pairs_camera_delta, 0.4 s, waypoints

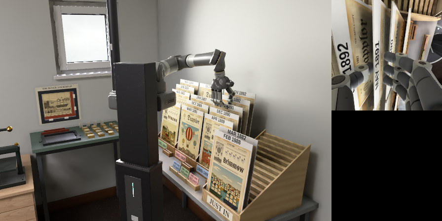R 339 -31 1688, 18 94 30, -87 29 -39, 20, tips 0 -41 176, 30 2 173, 0 2 173, -30 2 173. Base. Camera 820, -3 -97 -23

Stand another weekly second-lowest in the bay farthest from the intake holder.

position x=+1 y=-12 z=-3 grip=-2 thumb thumb_x=+0 thumb_y=+1 thumb_z=+0 index index_x=+0 index_y=+0 index_z=+0 middle middle_x=+0 middle_y=+0 middle_z=+0 ring ring_x=+0 ring_y=+0 ring_z=+0
